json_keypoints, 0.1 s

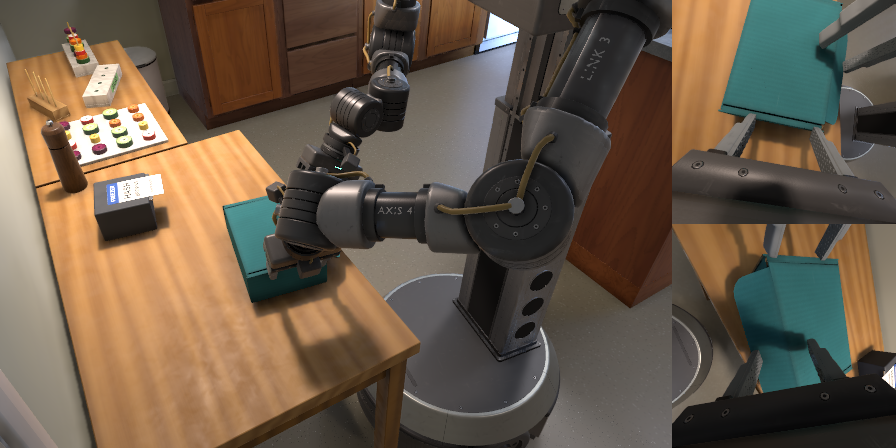R 395 -23 67, 55 17 -82, 83 -3 55, 64. L 460 105 70, -1 -48 -88, -100 3 0, 76. Base. Camera 625 727 707, -27 -71 -65, -93 37 -2
{"right": {"points": [328.5, -43.2, 165.2, 359.8, -21.6, 44.0, 429.3, -23.9, 90.3]}, "left": {"points": [461.2, 162.2, 175.3, 411.8, 106.3, 69.9, 507.5, 103.3, 70.1]}, "base": [0.0, 0.0, 0.000]}

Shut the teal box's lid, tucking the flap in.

{"right": {"points": [332.8, -43.6, 156.6, 373.0, -22.8, 37.8, 438.9, -24.8, 89.3]}, "left": {"points": [461.3, 157.4, 161.6, 412.1, 103.4, 55.1, 507.7, 100.4, 55.4]}, "base": [-0.1, 0.0, 0.001]}
